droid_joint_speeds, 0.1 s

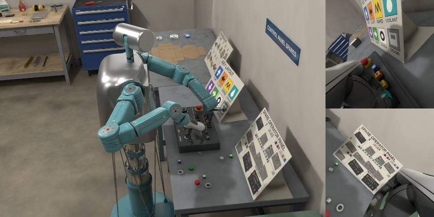R joints 103 113 -87 138 80 -67 27, 314 -421 318, 0 0 -100, 100 0 0, 14, tips 15 26 124, 15 67 125, 7 43 74. L joints 71 -4 -95 59 58 -110 156, 462 60 91, 0 0 -100, 0 -100 0, 6, tips 16 -32 125, 16 -60 126, 7 -45 62. Torso joints 414. Base. Camera 124 -1700 1304, 3 85 -53, 100 -7 -6

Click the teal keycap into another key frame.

[0.00, 0.00, 0.00, 0.00, 0.00, 0.00, -0.01, 0.85, 0.000, 0.000, 0.000, 0.000, 0.000, 0.000, 0.000, 0.000, 0.000, 0.00, 0.00, 0.00, 0.00, 0.00, 0.00, 0.00, 1.00, 0.000, 0.000, 0.000, 0.000, 0.000, 0.000, 0.000, 0.000, 0.000, 0.000, 0.000, 0.000, 0.00]
